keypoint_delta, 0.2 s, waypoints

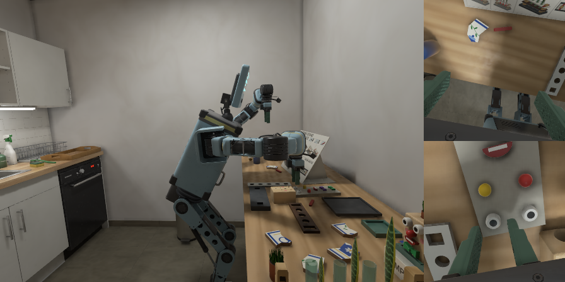R 414 392 1134, 0 100 -1, 0 -1 -100, 34. L 371 97 1541, 0 100 0, -11 0 -99, 110. Base. Camera 451, -1 14 99, 100 5 0

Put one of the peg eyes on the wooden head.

R499515501 L500500500 B500500500
